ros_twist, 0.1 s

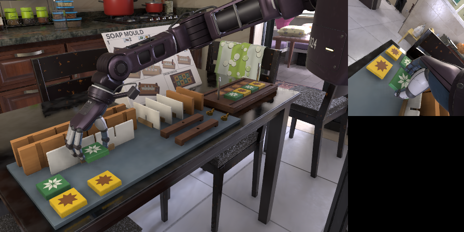R 567 -67 828, -4 1 -100, 67 74 -2, 49, tips 13 7 105, 18 69 105, 3 69 105, -11 68 103, -23 67 92. Base. Camera 349 471 1166, 4 -91 -42, -100 -4 -1

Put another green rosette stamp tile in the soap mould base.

twist: {linear: {x: -0.125, y: -0.139, z: 0.139}, angular: {x: -0.12, y: 0.13, z: -0.39}}
gripper: {position: 0.034}
thumb: {thumb_x: -0.011, thumb_y: -0.003, thumb_z: -0.009}
index: {index_x: 0.000, index_y: 0.000, index_z: 0.000}
middle: {middle_x: 0.000, middle_y: 0.000, middle_z: 0.000}
ring: {ring_x: 0.000, ring_y: 0.000, ring_z: 0.000}
little: {little_x: 0.000, little_y: -0.018, little_z: 0.000}
cmd_vel: {linear: {x: 0.000, y: 0.000}, angular: {z: 0.00}}
